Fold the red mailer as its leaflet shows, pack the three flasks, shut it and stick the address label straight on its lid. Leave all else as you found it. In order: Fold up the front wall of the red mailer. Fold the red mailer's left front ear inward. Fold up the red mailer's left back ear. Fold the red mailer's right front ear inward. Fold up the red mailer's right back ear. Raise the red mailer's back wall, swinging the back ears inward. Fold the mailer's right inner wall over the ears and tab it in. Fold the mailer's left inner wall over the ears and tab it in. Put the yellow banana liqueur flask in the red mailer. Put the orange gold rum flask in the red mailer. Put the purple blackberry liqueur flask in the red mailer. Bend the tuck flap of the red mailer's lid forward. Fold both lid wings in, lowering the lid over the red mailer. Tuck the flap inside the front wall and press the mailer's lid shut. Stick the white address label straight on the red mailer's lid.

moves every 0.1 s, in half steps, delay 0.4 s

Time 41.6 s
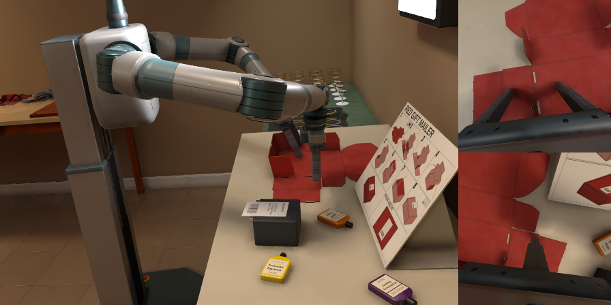C521 R560650563499600503492503400000e515561494 L556656645537593494483500401116e502566725

hold
hold
hold
hold
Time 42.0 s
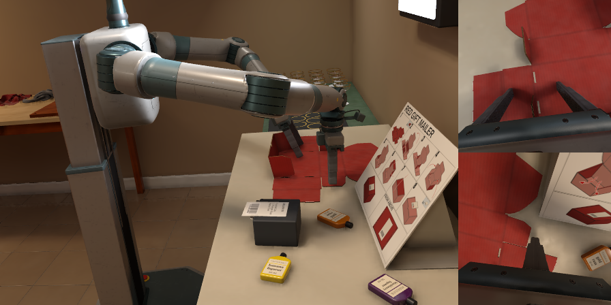C521 R568652561499600500495500400000e516560497 L556656645537593494483500401116e502566725

hold
R500500500
hold
R502502500
hold
R500500500
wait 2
R500516502
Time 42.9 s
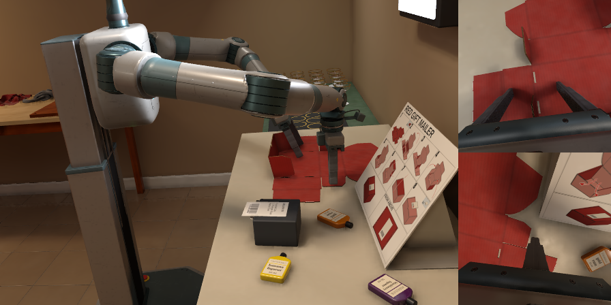C521 R568652561500600500495500400000e516560497 L556656645537593494483500401116e502566725

R500530504
R500534504
R500524504
R502512508
R502504514
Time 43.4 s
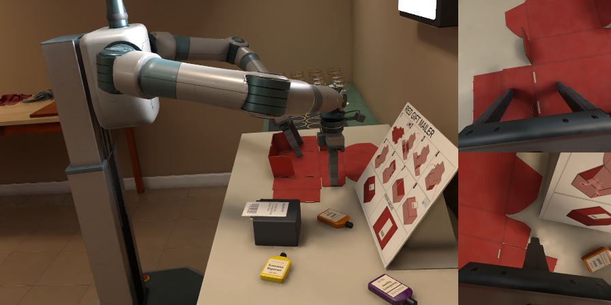C521 R568654561500600501495501400000e517562498 L556656645537593494483500401116e502566725

R502500516
R502500514500500498500
R502498512500498484500
R502496510499498468500
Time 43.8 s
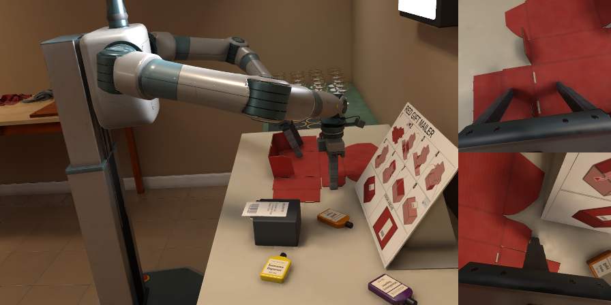C521 R568657562500600500495500400000e517563500 L556656645537593494483500401116e502566725

R502494510499498456500
R500492512501502454500
R498492514501512466500
R496494516502524480500
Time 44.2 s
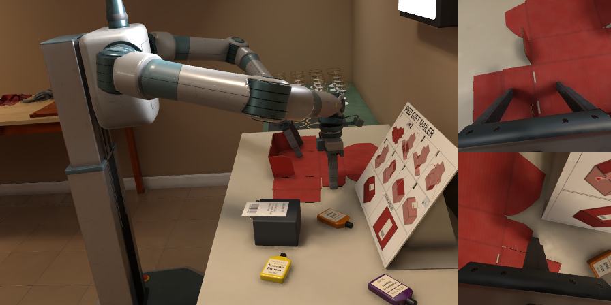C521 R569657562507600498494499400000e516563498 L556656645537593494483500401116e502566725

R494494516502534492500e508506518
R492494514504536502500e511504522
R494488514506522516500e510494518
R496482516511506530500e510486516
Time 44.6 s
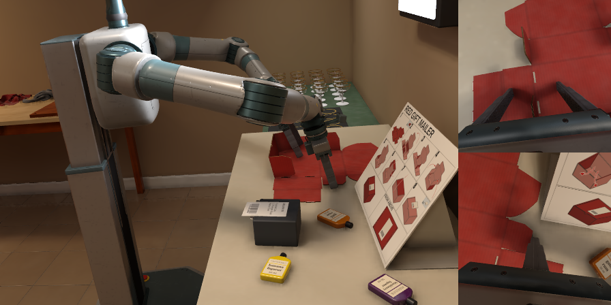C521 R569656562528596495488499401000e514564494 L556656645537593494483500401116e502566725

R499470522519492538500
R501456528525486537500
R505446538533484527500
R507442550536484515500
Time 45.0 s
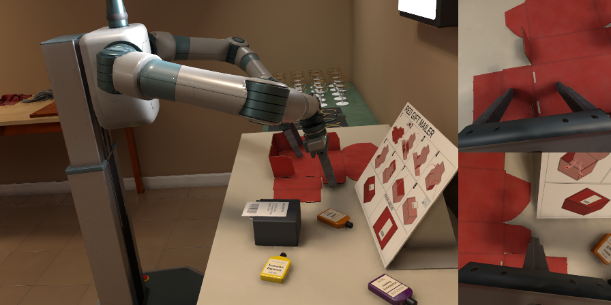C521 R568655563521598493473498404000e516563497 L556656645537593494483500401116e502566725

R510450566532490505500
R512462580526494499500
R516482590
R516502594
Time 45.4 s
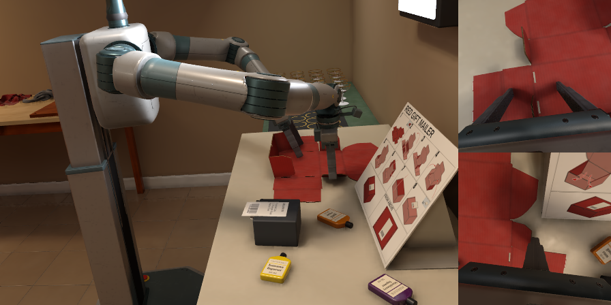C521 R569647567503600509481509402000e516561496 L556656645537593494483500401116e502566725

R514528590508500498500e528522569
R512550580508500498500
R509564558500500500500
R505564536492500500500
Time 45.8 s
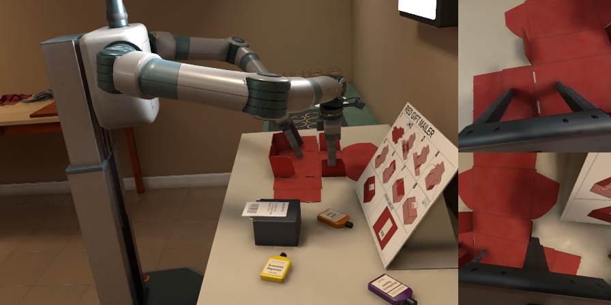C521 R571643581503598520483520403000e518562502 L556656645537593494483500401116e502566725

R502542518490500500500
R500518506
R500502500496500500500
R500494498 L498518500
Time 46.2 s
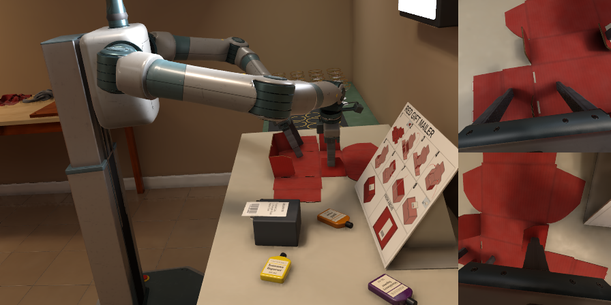C521 R573652591503598520483520404000e521567512 L556656645537593494483500401116e502566725

hold
R498492496
R496472482504500500500
R493450462
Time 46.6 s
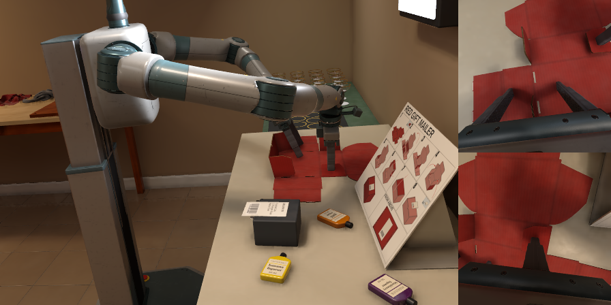C521 R573654592503599517483517403000e522568515 L556656645537593494483500401116e502566725

R488442430496500500500
R486452410484500502500e489454450
R486470426e497466474
R493486458488500504500
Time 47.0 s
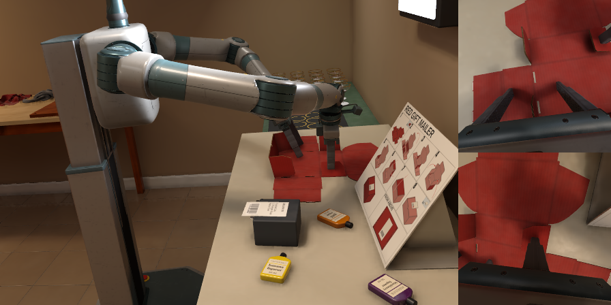C521 R573651590503598518483518403000e521566511 L556656645537593494483500401116e502566724

hold
hold
hold
hold
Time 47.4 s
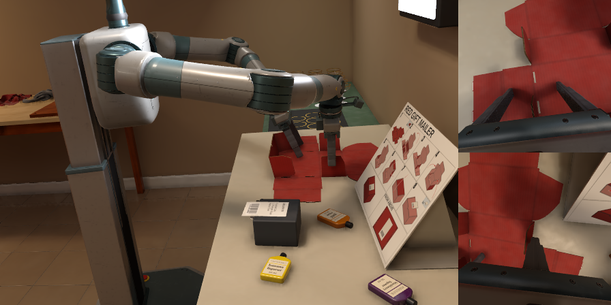C521 R571644578502599511483511402000e520560504 L556656645537593494483500401116e502566725

hold
hold
R538508483494500500500
R577518470490500500500
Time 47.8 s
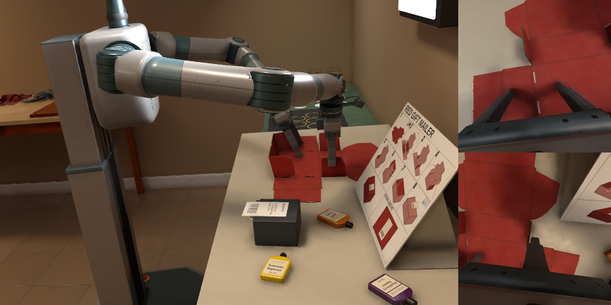C521 R571644577501599510483510402000e520559505 L556656645537593494483500401116e502566725

R605530474486500502500
R610538489484498502500
R578532514
R535524535
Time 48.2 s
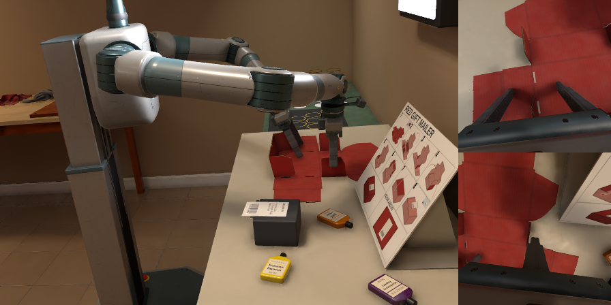C521 R576645575501600508483508402000e521560507 L556656645537593494483500401116e502566725

R491512536496500498500
R467504527e500498500
R462492513e498490482
R470480505500500496500e497482474
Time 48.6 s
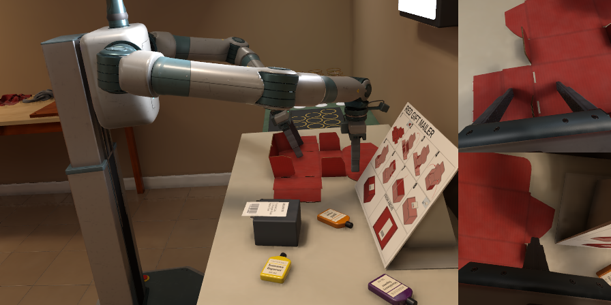C521 R590651576499600501484501401000e525564524 L556656645537593494483500401116e502565724

R472462505500500494500
R468450507500500492500
R454440511498500492500
R440438517498500492500
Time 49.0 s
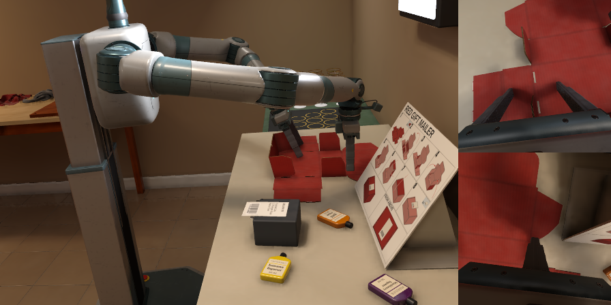C521 R585650579500600500483500401000e525562522 L556656645537593494483500401116e502566725

R424446522498500492500
R415456526500500490500
R411474528500500492500e493482476
R411492528500500492500e496486484
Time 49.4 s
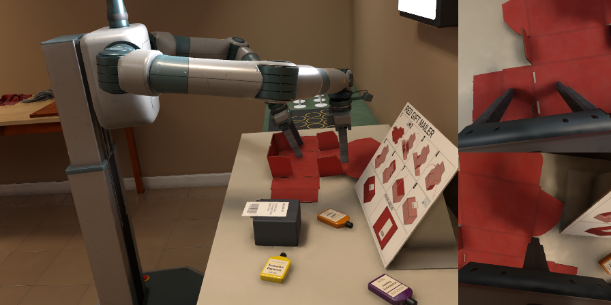C521 R579641581507600499483500401000e524556515 L555656645537593493482500402116e502565725

R421508524500500494500e498500494
R432518520
R456520513500498500500
R476518507
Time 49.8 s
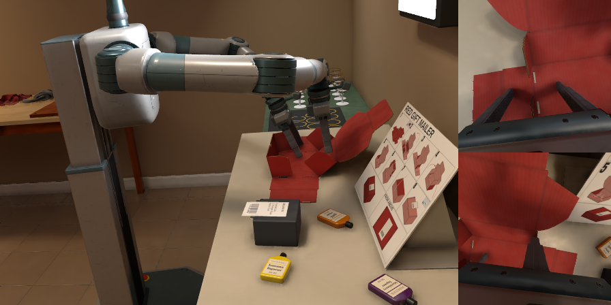C521 R567634585514599498483500401000e523551510 L555656645537593493482500402116e502565725

hold
R496514500500500502500
hold
hold
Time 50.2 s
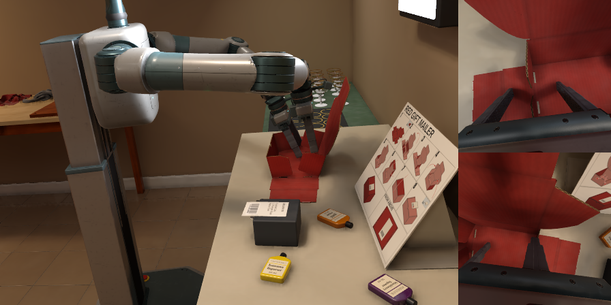C521 R558635587516599498484500401000e523551509 L555656645537593493482500402116e502565725

hold
R488514502
R478514503
R478514503
hold
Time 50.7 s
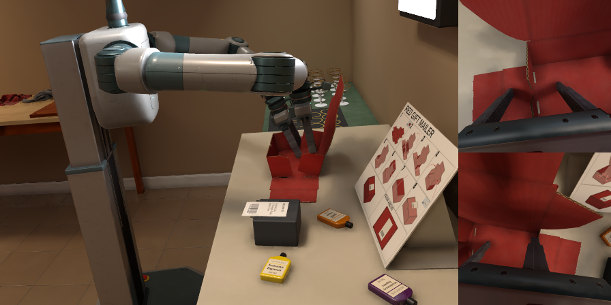C521 R558635587516599498483500401000e523552509 L555656645537593493482500402116e502565724

hold
hold
R500508500
hold
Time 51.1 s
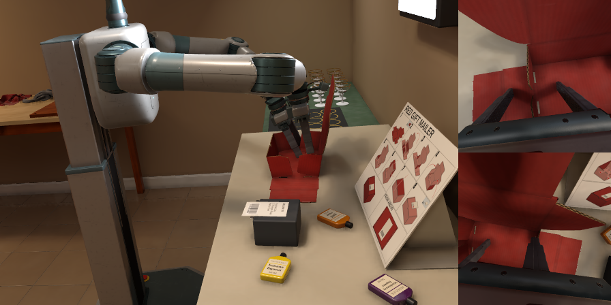C521 R555636588516599498484500401000e522552509 L555656645537593493482500402116e502565725

hold
L498490504500498500500
L498466504500500500500
hold
L498476500
hold
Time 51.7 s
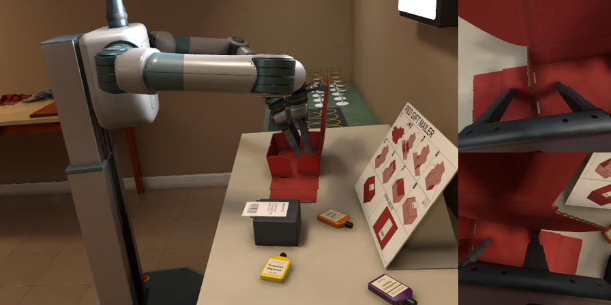C521 R555636588515599498483500401000e522552509 L555656645537593493482500402116e502565725

hold
hold
L498500500500500500460
L498500500500500500460
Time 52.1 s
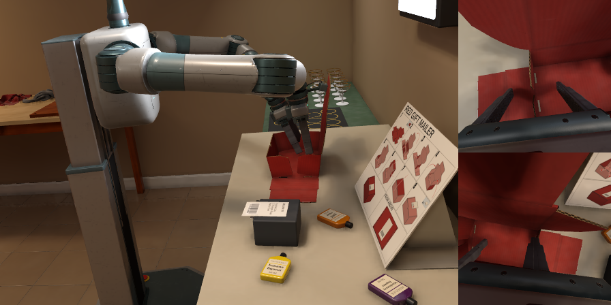C521 R555636588515599498483500401000e522552509 L555652645537593493481500402116e502563726

L498500500500500500460
L500500500502500500460
L500500500502500500460
L500498500500500500464
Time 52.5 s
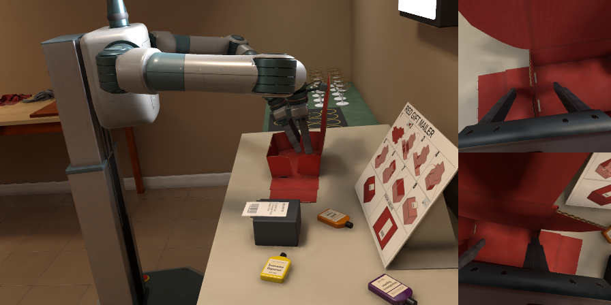C521 R555636588515599498483500401000e522552509 L555652645537593493482500402076e502563726

hold
L498498500
R494496494 L498510500
R484474484500498502500 L500528500
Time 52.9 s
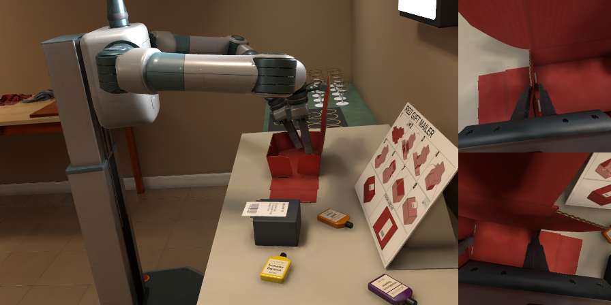C521 R555636588515599498483500401000e522552509 L555652645537593493481500402003e502563726

R469464461500496506500 L500544500
R454468427502494508500e470476429 L502556502
R448492399500494510500 L502560502
R447516379500494512500
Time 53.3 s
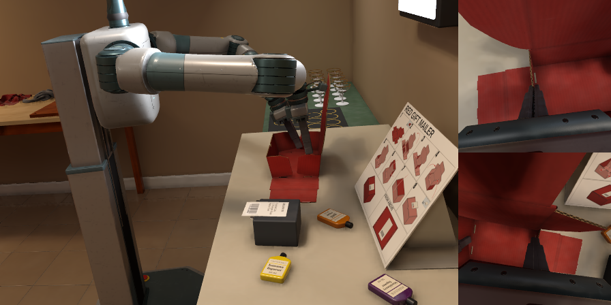C521 R554635587515599498484500401000e522552508 L555652645537593493481500402002e502564726

R449532373500494512500
R453544371502494512500
R457550373502494512500
R459554379500496510500e426518410
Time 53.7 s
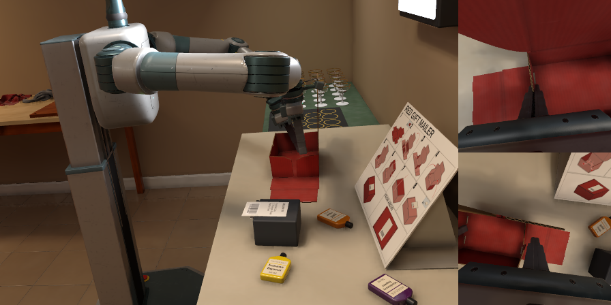C521 R546632573511599499487500401000e516549494 L556656645536593493481500402003e502566725

R462564397500496510500e436520429 L496530504
R466578423500496510500 L496524504
R473574451500496508500 L496520504
R483550474
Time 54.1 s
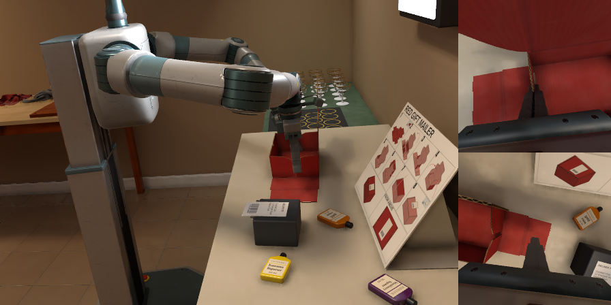C521 R539640552504600500490501400000e503553476 L556656645536593493481500402002e502566725

L496518502
hold
hold
hold
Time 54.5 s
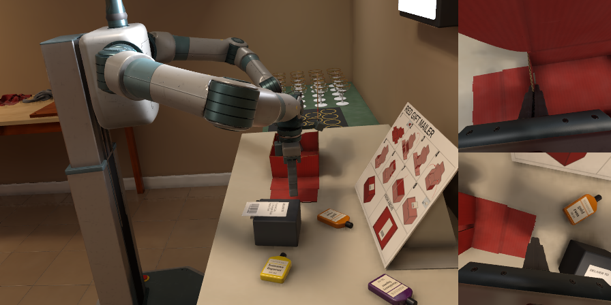C521 R534652541500600501492501400000e496557469 L556656645536593493481500402002e502566725

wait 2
R500514504
R500530506498498500500
R500532506
R500524506
R502512510
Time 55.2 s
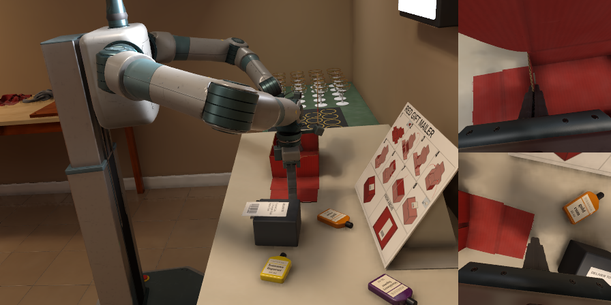C521 R534652540500600501493501400000e496558469 L556656645537593493481500402002e502566725

R500504514
R502502516
R502500514500500498500
R500498510500500484500
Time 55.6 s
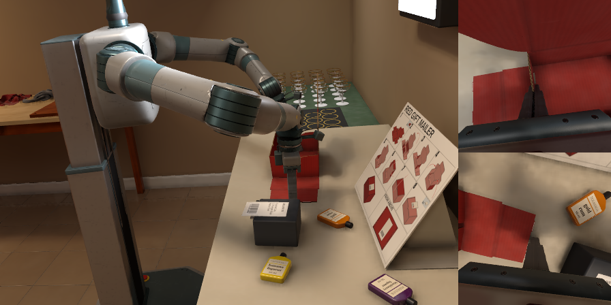C521 R534657541500600500493500400000e497560471 L556656645537593493481500402002e501566725

R500496510499500468500
R500494510499500456500
R502492512499502454500e480516482
R500492514499512466500e492516496 Le504504494
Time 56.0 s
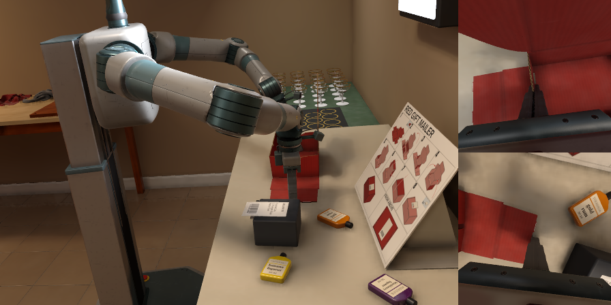C521 R534657542500600499493499400000e498561472 L556656645537593493481500402002e501566725

R498494516502524482500e506514510
R496494514502534492500
R494494514504536498500
R496484512510524506500
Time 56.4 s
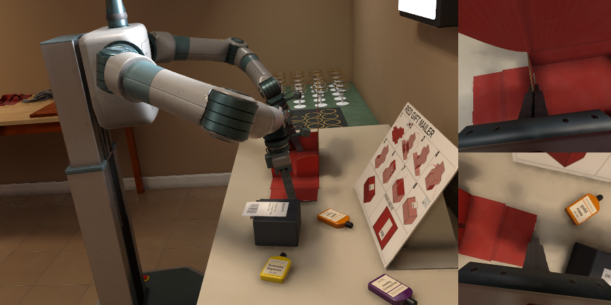C521 R534657542523597496492498400000e495563469 L556656645537593493481500402002e501566725

R498474512518510512500
R502464512524500515500
R502460512526496517500
R504460520528492517500
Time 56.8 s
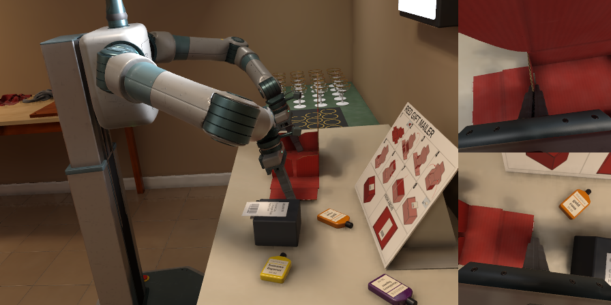C521 R533656543527596491474499404000e496565471 L556656645537593493481500402002e502565725

R507460528528490515500
R509462536528488515500
R511462542528488513500
R513468562534486509500
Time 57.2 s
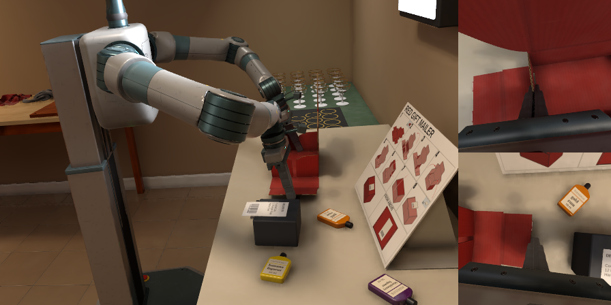C521 R533650544517599504473509404000e492560466 L556656645537593493481500402002e502565725

R518476580538486503500e504504504
R518494588540490499500
R516508576538496495500
R507534548528498495500
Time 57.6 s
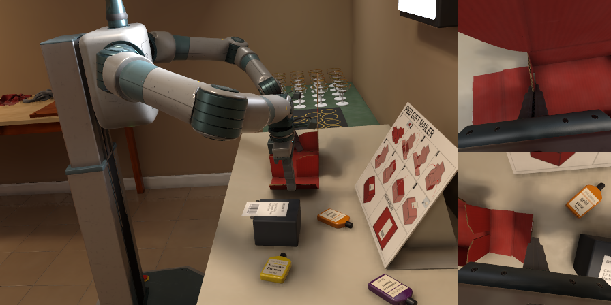C521 R535645548508598518477520405000e490558464 L556656645537593493482500402002e502565725

R502556520
R498556504506500498500
R498538498
R500496502
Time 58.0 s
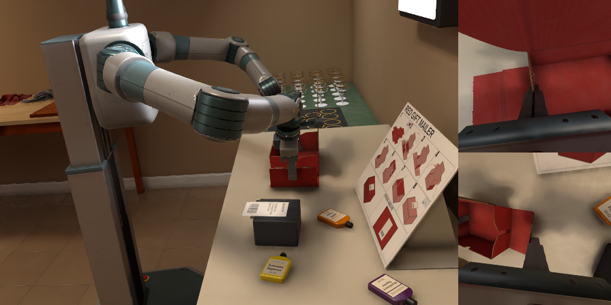C521 R537644561507592539483540410000e490562464 L556656645537593493481500402002e502565725

R500458512
R503432528
R501424542500500500514e526468515
R499434552
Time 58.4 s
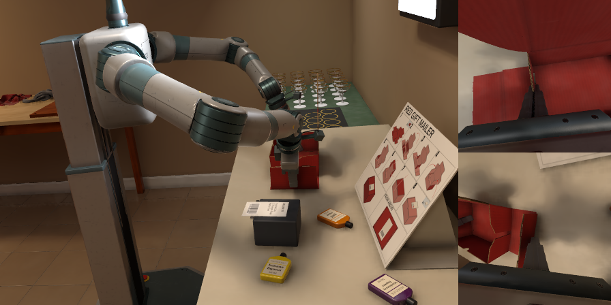C521 R537652562508590543483544412000e489565464 L556656645537593493481500402002e502565725

R495450558500500500535
R497474562
R502494568500498500530
R508506580
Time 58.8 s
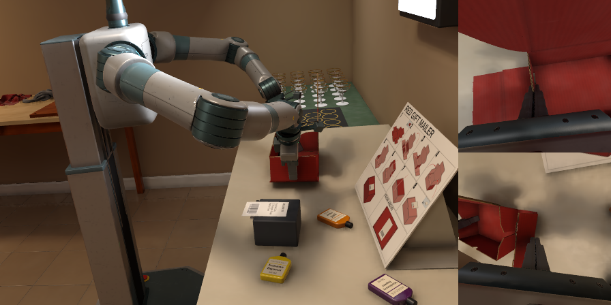C521 R538642566508590543483544412013e492561466 L556656645537593493481500402002e502565725

R512512592
R512514598e566516582
R512516594
R510510570
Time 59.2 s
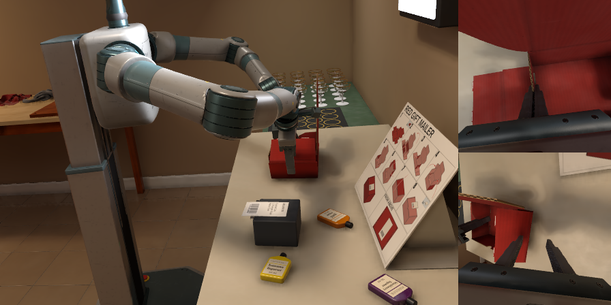C521 R539638576509590544483544412074e498561472 L556656645537592492481500402002e502565725

hold
hold
hold
hold
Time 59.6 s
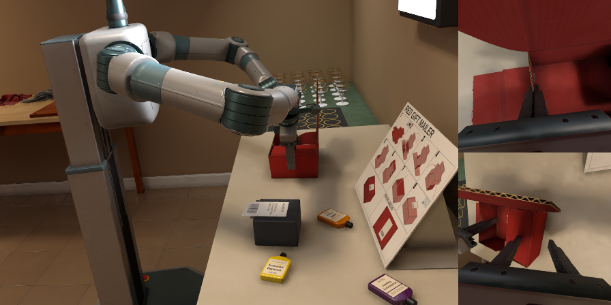C521 R541639591508589544483545412073e508564484 L556656645537592492481500402002e502565725

R508514494488504494500
R518526488476508487488
R526538481466510481500
R529542477461510479484 L494518502502500502500
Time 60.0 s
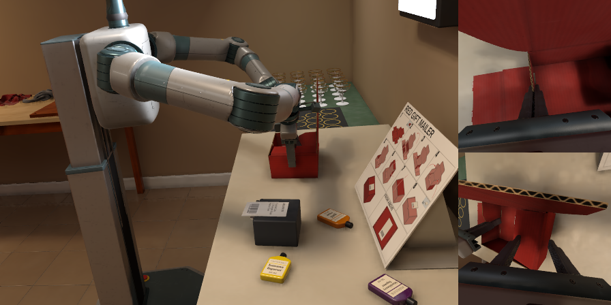C521 R542640594508590544483544412074e509564485 L556656645537592492481500402002e502565725

R529540475459510475500
R533534475457510473485
R535526475457508471500e538496575
R536516479459506469488
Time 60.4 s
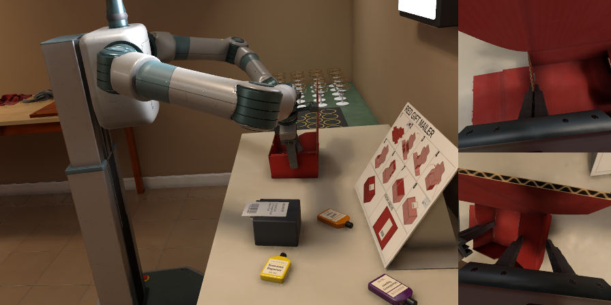C521 R544644592516594531483534408049e512564491 L556656645537592492481500402002e502565725

R536508485463504465500
R532502489467504463500
R528498491473502459500
R524496491481502454500
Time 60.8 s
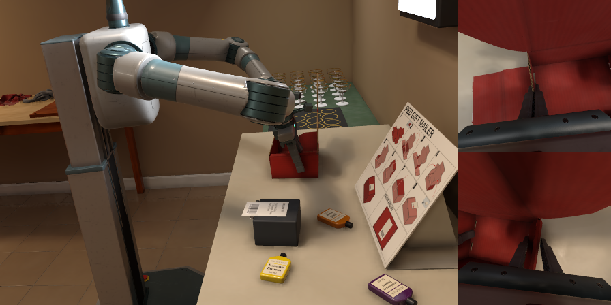C521 R549650588531595508482514403020e518564503 L556656645537592493481500402002e502565725

R516496494487502452500e507528536
R510496494489500450489e503538538
R506496496491500450500e503538542
R502498498491500452500
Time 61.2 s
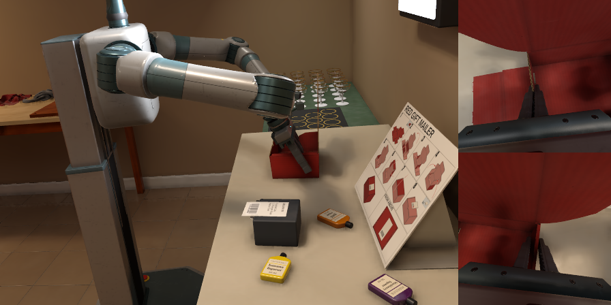C521 R555650586550586491482501402020e522566512 L556656645537592493481500402002e502565725

R500508498493502464500
R500520498495502478500
R500530498496502490497
R500534498
